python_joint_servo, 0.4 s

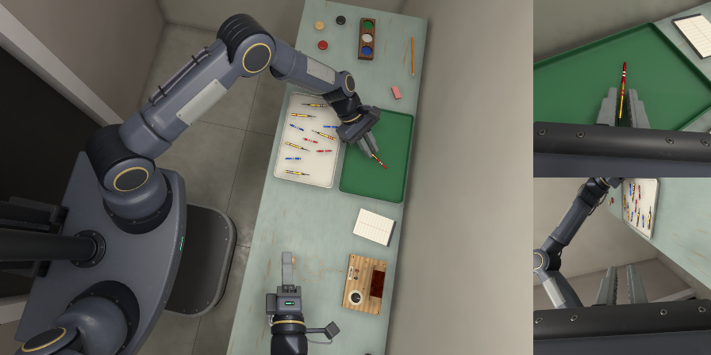R joints -24 52 -21 98 74 72 128, 440 78 194, -19 92 -34, 7 -34 -94, 13. L joints 44 59 8 66 47 40 64, 625 427 22, 64 -44 -63, -56 -83 0, 14. Torso joints 539. Camera 395 73 982, -5 22 -98, 98 21 0
right.servo_j([-0.411, 0.899, -0.367, 1.710, 1.293, 1.263, 2.231])
right.gripper.move(0.013)
left.servo_j([0.760, 1.035, 0.137, 1.160, 0.815, 0.693, 1.121])
left.gripper.move(0.014)
torso.move(0.539)

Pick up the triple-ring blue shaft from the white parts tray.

right.servo_j([-0.411, 0.899, -0.367, 1.711, 1.293, 1.262, 2.230])
left.servo_j([0.792, 0.912, 0.162, 1.316, 0.855, 0.637, 1.100])
